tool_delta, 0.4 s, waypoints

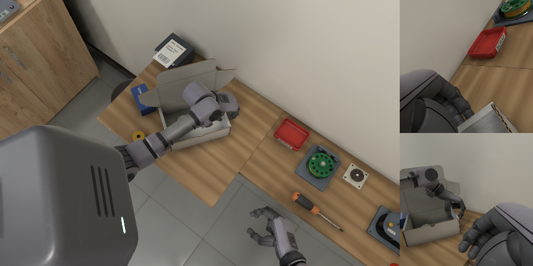R 163 920 85, -60 74 31, 31 -14 94, 30, tips 15 24 124, 22 69 125, 5 69 125, -11 40 66, -27 38 60. L 108 1064 474, 0 100 -1, -95 0 -30, 24, tips 15 -26 124, 22 -66 125, 5 -66 125, -11 -40 66, -27 -38 60. Base. Camera 1132, 1 93 36, 100 -1 0

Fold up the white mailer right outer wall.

R499500500500500500499t500500500i500500500m500500500r500500500l500500500 L500500499500500500487t500494500i500508500m500508500r500500500l500499498 B500500500
